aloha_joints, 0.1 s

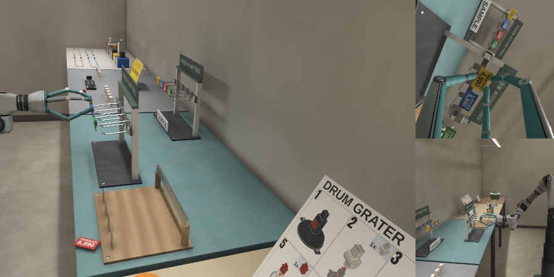R joints 43 9 -91 82 -49 -78 104, 661 117 203, 100 2 -1, 1 -1 100, 32, tips 0 -28 199, 15 13 197, -14 13 197. Torso joints 489. Base. Camera 606 -1197 589, 36 86 -37, 93 -35 9
[0.743, 0.165, -1.582, 1.436, -0.854, -1.355, 1.814, 0.18, 0.000, -0.028, 0.199, 0.015, 0.013, 0.197, -0.014, 0.013, 0.197, 0.489, 0.000, 0.000, 0.000]

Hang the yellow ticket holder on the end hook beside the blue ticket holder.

[0.740, 0.157, -1.601, 1.386, -0.907, -1.356, 1.858, 0.10, 0.000, -0.016, 0.197, 0.010, 0.006, 0.195, -0.010, 0.006, 0.195, 0.489, 0.000, 0.000, 0.000]
